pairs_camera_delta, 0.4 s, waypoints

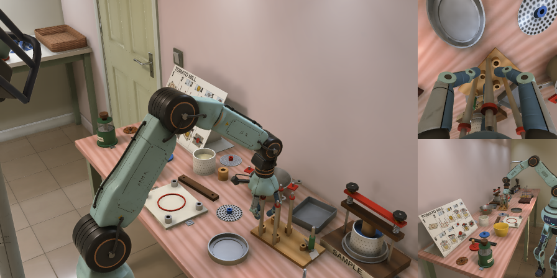R 171 236 1471, 0 87 49, 61 -39 69, 30, tips 0 -23 146, 20 11 147, -20 11 147. Base. Camera 1043, 0 -87 -49

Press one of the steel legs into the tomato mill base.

position x=+1 y=-1 z=+1 grip=-23 thumb thumb_x=+0 thumb_y=+11 thumb_z=-2 index index_x=-11 index_y=-6 index_z=-2 middle middle_x=+12 middle_y=-6 middle_z=-2 | base forward=+0 left=+0 turn_left=+0.0
